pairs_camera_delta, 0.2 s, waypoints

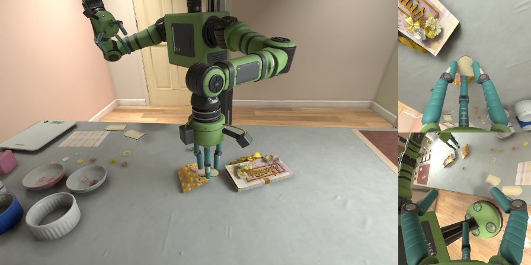R -294 -322 798, 55 81 -19, -82 48 -32, 102. L 23 91 548, 5 87 50, -6 50 -87, 34. Camera 412, -4 -86 -50

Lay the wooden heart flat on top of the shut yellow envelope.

R: position x=+0 y=+0 z=+0 | L: position x=-36 y=+2 z=+30 rotation rx=+0.6 ry=+3.8 rz=+2.4 grip=-8
